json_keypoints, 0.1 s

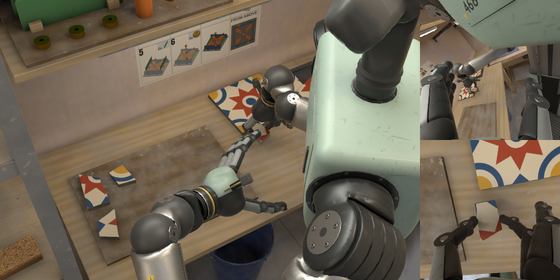R 224 -421 79, 14 -18 -97, -82 -58 -1, 37, tips 0 -31 145, 23 85 142, 0 24 146, -23 89 140. L 203 -25 371, -63 -74 -25, -53 64 -56, 126, tips 0 76 145, 23 -74 147, 0 -74 147, -23 -74 147. Camera 208 640 1190, 10 -66 -74, -99 -16 0
{"right": {"points": [207.3, -399.3, 195.5, 246.7, -404.5, 78.8, 200.5, -437.0, 78.3], "thumb": [0.0, -30.6, 144.6], "index": [23.0, 84.8, 142.2], "middle": [0.0, 23.7, 146.2], "ring": [-23.0, 89.0, 140.1]}, "left": {"points": [278.4, 63.7, 400.6, 164.4, 22.0, 329.9, 241.8, -71.5, 411.3], "thumb": [0.0, 75.7, 144.9], "index": [23.0, -74.1, 146.5], "middle": [0.0, -74.1, 146.5], "ring": [-23.0, -74.1, 146.5]}}

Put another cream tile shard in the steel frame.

{"right": {"points": [188.4, -458.4, 195.9, 221.8, -470.7, 79.4, 187.2, -494.2, 79.5], "thumb": [0.0, -22.5, 142.7], "index": [23.0, 82.6, 143.4], "middle": [0.0, 10.8, 142.2], "ring": [-23.0, 89.2, 140.1]}, "left": {"points": [279.2, 63.3, 400.6, 165.2, 21.6, 329.9, 242.5, -71.9, 411.4]}}
